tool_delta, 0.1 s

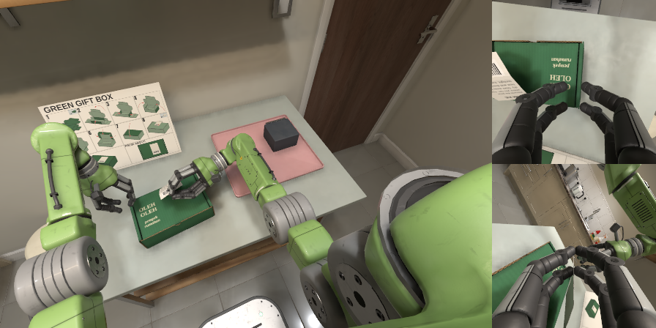R -217 592 342, -80 15 -58, -38 -87 30, 0, tips 18 -4 146, 18 9 146, -18 6 146, -18 -7 146. L -378 624 324, 23 97 -11, -85 14 -51, 20, tips 19 18 147, 18 -18 146, -18 -18 146, -18 18 147. Base. Head -23 53. Camera 775, 0 80 60, 100 0 0

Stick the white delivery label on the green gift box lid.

R498497501500500500500t500503499i500496498m500496498r500504498 L498489503498502500501t500499500i500499500m500500500r500500500 B500500500
